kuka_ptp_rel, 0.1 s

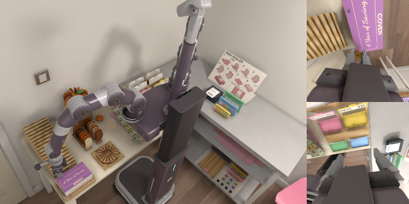R joints 58 -2 28 120 0 34 -59, 206 -421 371, 0 0 -100, 1 -100 0, 94. L joints 81 52 30 72 0 26 166, 130 620 148, 0 0 -100, -92 39 0, 23. Torso joints 891. Base. Camera -582 822 1434, 44 -55 -71, -68 -72 13

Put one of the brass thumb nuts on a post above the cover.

L: PTP_REL {A1 0.01, A2 0.35, A3 0.00, A4 -0.24, A5 0.00, A6 -0.11, A7 -0.01}
L: GRIP(0.0)
